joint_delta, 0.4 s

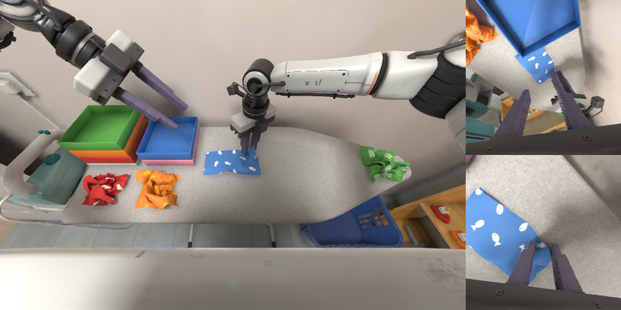R joints 94 19 -105 87 -85 77 -148, 478 -58 902, 0 0 -100, 58 -81 0, 30. L joints 103 59 -92 105 -54 70 -67, 439 138 1090, 0 -62 -79, 94 -27 21, 49. Torso joints 385. Base. Head 0 55. Camera 142 0 1344, 57 0 -82, 0 -100 0

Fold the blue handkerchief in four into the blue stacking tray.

R500502500501500500500470 B500500500 E500500
